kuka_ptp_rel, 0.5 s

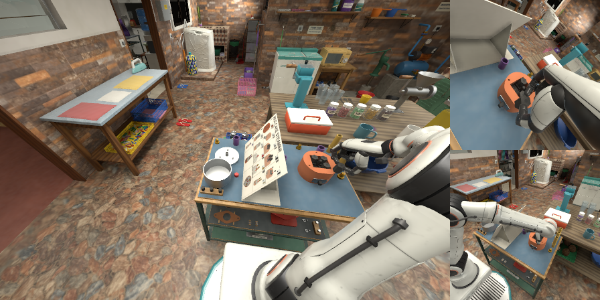R joints 47 16 100 23 68 -110, 529 -313 179, 0 -1 -100, 92 40 0, 13, tips 25 42 155, 26 88 156, 9 64 89, -14 61 79, -31 59 72. Torso joints 420. Base. Camera 22 165 730, 70 9 -70, 13 -99 0

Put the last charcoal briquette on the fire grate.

PTP_REL {A1 -0.23, A2 2.31, A3 -0.57, A4 -0.39, A5 2.12, A6 -5.84}
GRIP(0.0)
